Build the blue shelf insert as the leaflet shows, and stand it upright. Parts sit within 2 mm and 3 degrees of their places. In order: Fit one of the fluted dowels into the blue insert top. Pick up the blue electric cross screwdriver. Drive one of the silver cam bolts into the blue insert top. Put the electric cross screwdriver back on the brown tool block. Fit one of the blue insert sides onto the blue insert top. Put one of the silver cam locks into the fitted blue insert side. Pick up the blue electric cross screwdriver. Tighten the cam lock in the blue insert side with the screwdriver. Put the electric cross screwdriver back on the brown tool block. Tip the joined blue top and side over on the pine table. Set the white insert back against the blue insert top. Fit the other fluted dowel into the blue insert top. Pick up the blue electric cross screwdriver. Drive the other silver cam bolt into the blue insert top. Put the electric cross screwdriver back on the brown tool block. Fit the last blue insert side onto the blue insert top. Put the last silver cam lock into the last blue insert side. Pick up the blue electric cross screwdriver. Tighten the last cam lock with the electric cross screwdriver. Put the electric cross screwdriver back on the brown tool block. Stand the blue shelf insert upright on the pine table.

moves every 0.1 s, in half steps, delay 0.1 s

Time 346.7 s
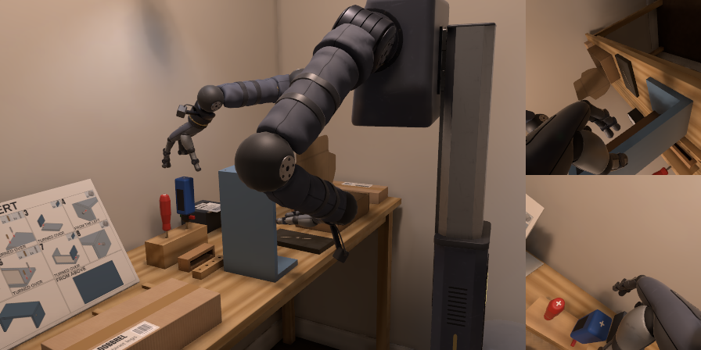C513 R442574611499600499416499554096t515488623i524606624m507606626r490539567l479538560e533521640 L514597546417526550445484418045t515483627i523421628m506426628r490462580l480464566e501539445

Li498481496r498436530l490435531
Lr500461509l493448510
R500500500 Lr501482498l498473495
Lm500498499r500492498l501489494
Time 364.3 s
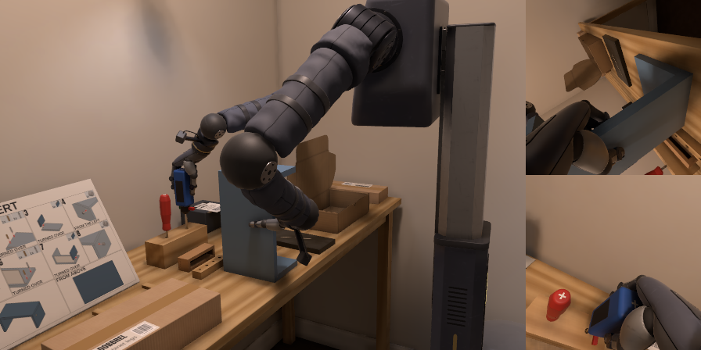C513 R442594611493600494425499566035t506521623i525569625m507573625r490544555l478542550e534528636 L496602558418526550445485418010t515468624i522442625m503444625r488446621l473445610e495540453

R502520499
R502508499
R502502499
Rt509540485m498478491
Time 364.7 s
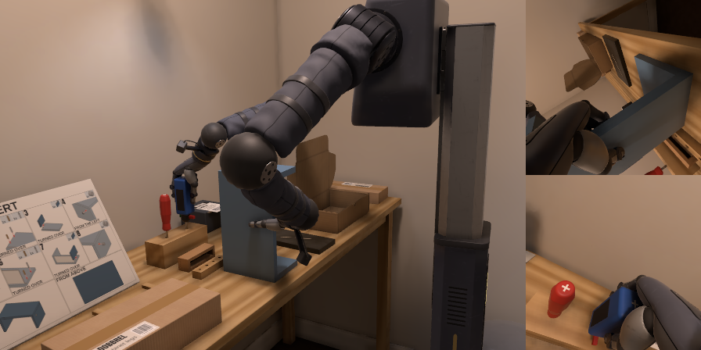C513 R442599611493600494425499566035t506521623i525569625m507573625r490544555l478542550e534530634 L496602558418526550445485418010t515468624i522442625m503444625r488446621l473445610e495540453

hold
R501500502t507531491i498485496m499483494
Rt502511498i499495499m500494499
Rt500499500i500501500m500501500
Rt499498500i500502500m500502500
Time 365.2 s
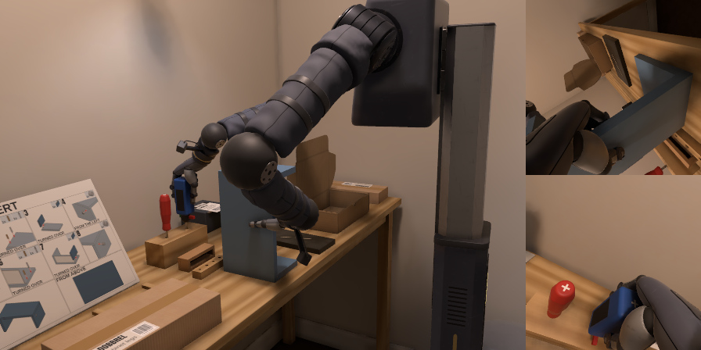C513 R442599612493600494425499566035t507521623i525570625m508573625r490544555l478542550e534530634 L496602558418526550445485418010t515468624i522442625m503444625r488446621l473445610e495540453

Rt500497500i500503500m500503500
Rt500497500i500504500m500504500
Rt504489500i500511500m499511500r500498504l500498504
Rt506484501i499517500m499516500l500499503
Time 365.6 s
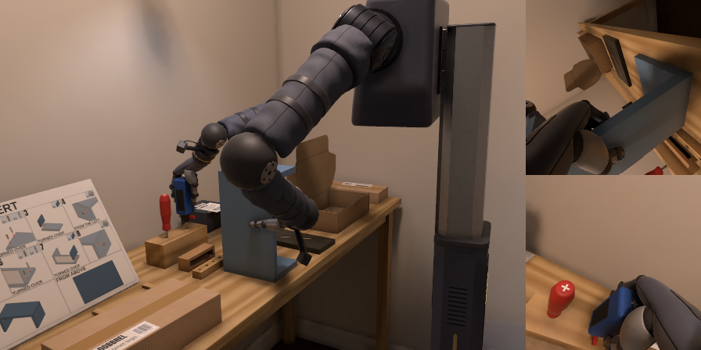C513 R442599612493600494425499566043t506517623i525573625m508577626r490544555l478542550e534530634 L496602558418526550445485418010t515468624i522442625m503444625r488446621l473445610e495540453

Rt506488501m499511500r500498506l501498506 Lm502514492r500504498
Rt505494501r500499503l501499502
Rt503499500l500500502
Rr500500502l500500502 Lm500512494
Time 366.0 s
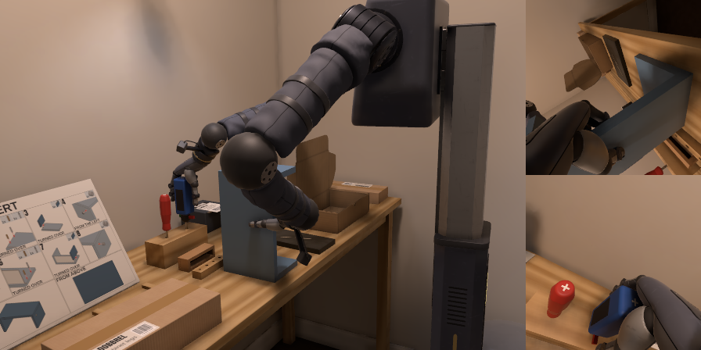C513 R442599612493600494425499566072t513503625i524589626m507591626r490541561l478540556e534530634 L496602558418526550445486418010t515468624i522442625m505444625r488446621l473445610e495540453

hold
Rr500500502
Rr500500502l501500502
Rr500500502
R500496500
R499478498r500499501l500499501
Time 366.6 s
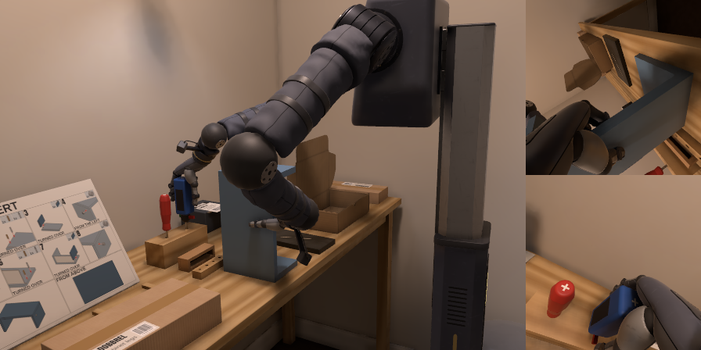C513 R442599612493600494425499566072t514503624i524590625m507591626r490541565l479540559e534530634 L496602558418526550445486418010t515468624i522442625m506444625r488446621l473445610e495540453

R500458500
R500440500
R500430500
R500424500e494462522
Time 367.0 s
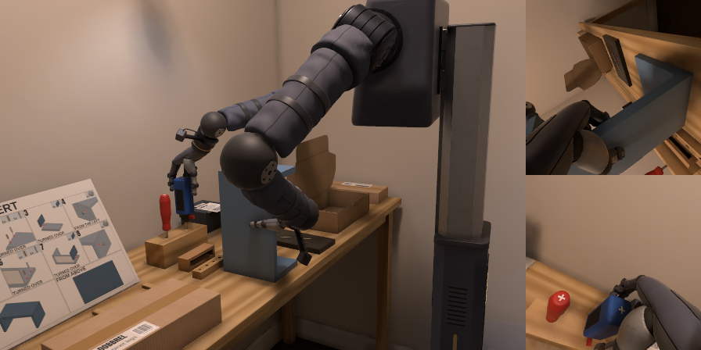C513 R442589611493600494425499566072t514503624i524590625m507591626r490540566l478539560e534527637 L496602558418526550445486418010t515468624i522442625m506444625r488446621l473445610e495540453

R503424501
R510422506501494502500
R520428514502484508500
R535458524506470515500
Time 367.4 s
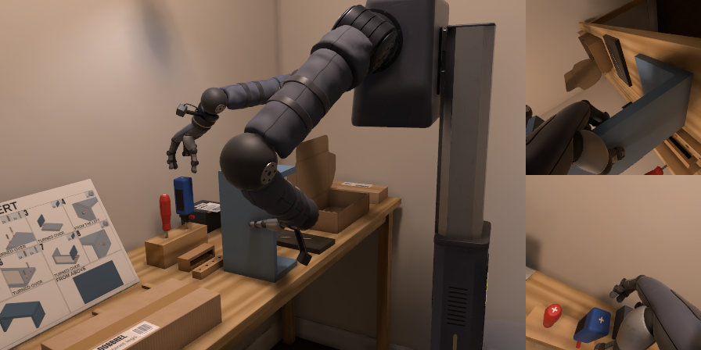C513 R443572612491599494423497564072t514503624i524590625m507591626r490540566l478539560e534520643 L496602558418526550445486418010t515467624i522442625m506444625r488446621l473445610e495540453

R550492534509460520500e573496578
R562510538509454520500
R569512539508452518500
R577504541507452517500 Lt502462481m499512494
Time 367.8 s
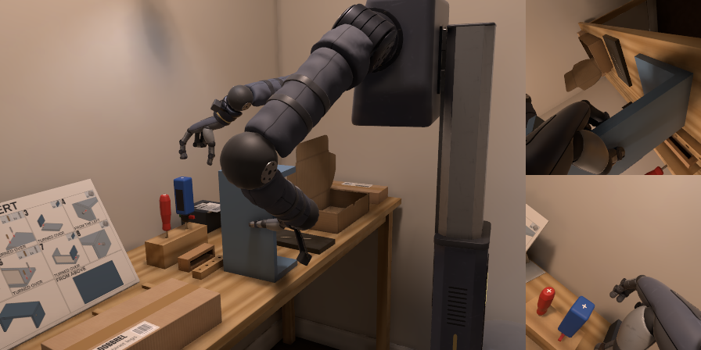C513 R454570619479598496409482537072t514503624i524590625m507591626r490540566l478539560e549518658 L496602558418526550445486418010t515468624i522442625m506444625r488446621l473445610e495540453

R586494545505450513500
R595486544503450510500e620452562
R602480540503450510500e618438552
R607476525504450511500
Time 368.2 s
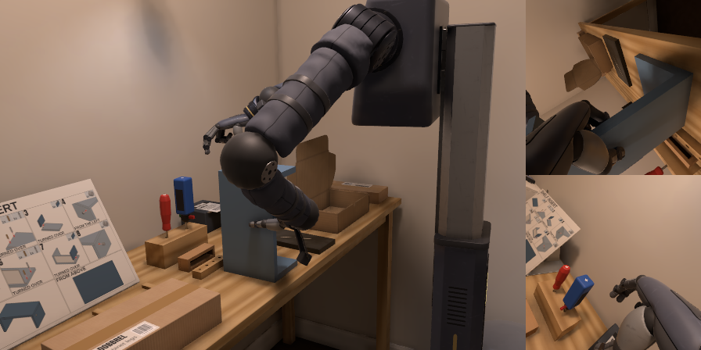C513 R473568628472596492404472501072t514503624i524590625m507591626r490540566l478539560e574513673 L496602558418526550445486418010t515468624i522442625m506444625r488446621l473445610e495540453

R609476508504450511500
R603478493507456512500
R590480487507464512500
R553490488503478505500
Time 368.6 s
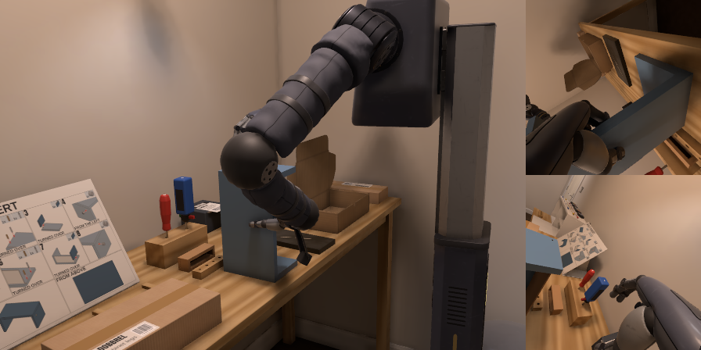C513 R496563629466593486413464467072t515503624i524590625m507591626r490540566l478539560e597501679 L496602558418526550445485418010t515468624i522442625m506444625r488446621l473445610e495540453

R516498495
hold
hold
R498500501500500500500
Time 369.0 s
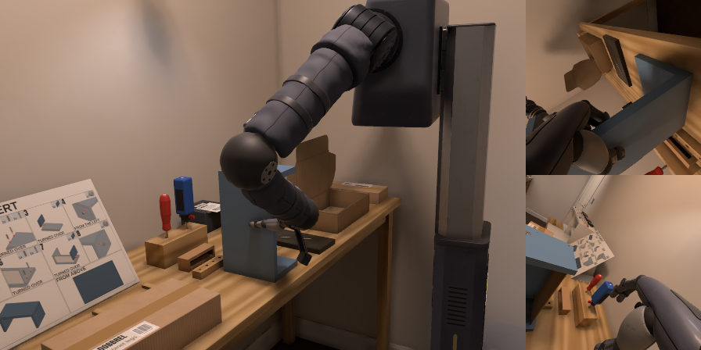C513 R500562628466593484415463462072t514503624i524590625m507591626r490540566l478539560e602496679 L496602558418526550445486418010t516468624i522442625m506444625r488446621l473445610e495540453

Lm499513493
R500496500 L500496500
R500482500e500482500 L500484500e495482503
R500466500e500466500 L500464500m502515492e495464503
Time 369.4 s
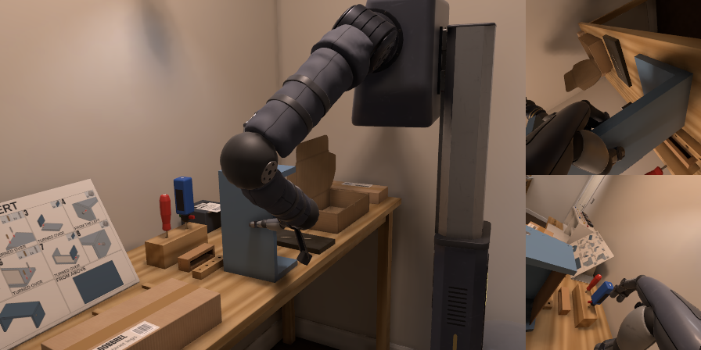C513 R500562628466593484416463462072t514503624i524590625m507591626r490540566l478539560e602496679 L496602558418526550445485418010t516467624i522442625m503444625r488446621l473445610e495540453

R500452500e500454500 L499446503e497454499
R503448498e500450500 L503440501e500452496
R503452498e500452500 L503442501m497512494l501503499e500452496
R503458501e500456500 L500448500i498519490m496511494r501508497e501454497
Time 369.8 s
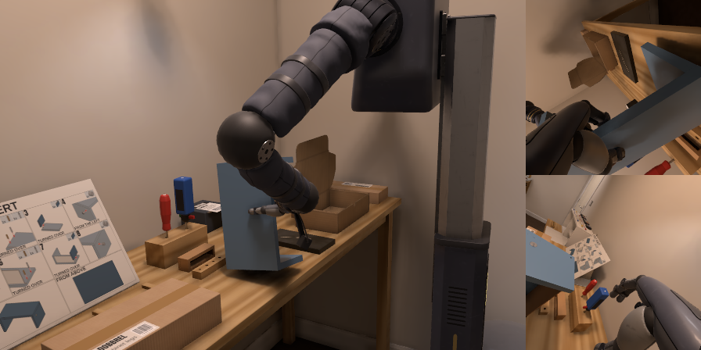C513 R500551628466593485416463462072t514503624i524590625m507591626r490540566l478539560e602487679 L496592558418527550445485418010t515469624i522444624m509444626r488443622l472443610e494531453

R500464500e500462500 L498458501e501458502
R500474500e498472501 L500472500i499517492m499514492l503505498e502468503
Re497488499 Li503514495l503503499
L503496501503500501500
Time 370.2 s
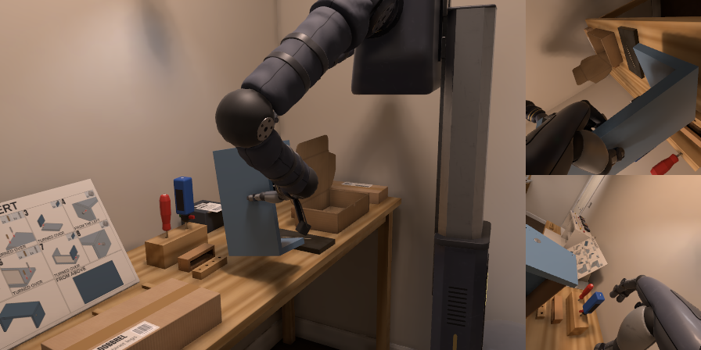C513 R500545628466593485415463462072t514503624i524590625m507591626r490540566l478539560e602478679 L496585558418527550445485418010t514468624i516443624m503444626r488445622l473446609e494522454

Li503515494m502515491l500501499
Li501517492
L502494499
Lm499513493l499501500
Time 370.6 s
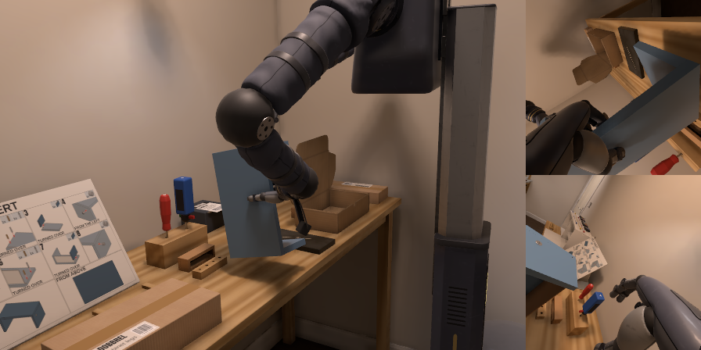C513 R500545628466593484416463462072t514503624i524590625m507591626r490540566l478539560e602478679 L495585558418526550445485418010t516468624i519443624m506444625r488444622l473445609e494522454

hold
hold
Li501516493m500514492r501508497l501503499
hold
